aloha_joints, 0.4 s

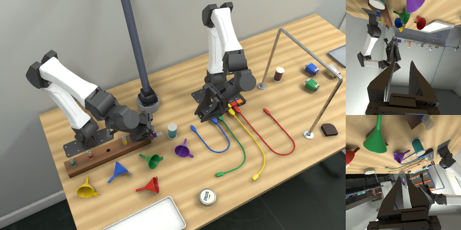R joints 30 -29 132 36 56 -21, 242 -99 141, 18 76 -63, -91 36 18, 14. L joints 16 -23 132 22 23 -40, 280 86 189, 4 -96 -26, 100 3 2, 38. Camera 839 -320 1076, -54 29 -79, 47 88 0
[0.277, -0.410, 2.310, 0.385, 0.409, -0.691, 0.51, 0.523, -0.500, 2.307, 0.634, 0.969, -0.360, 0.19]

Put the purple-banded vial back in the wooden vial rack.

[0.476, -0.308, 2.333, 0.086, 0.438, -0.527, 0.51, 0.467, -0.453, 2.396, 0.371, 0.711, -0.565, 0.17]
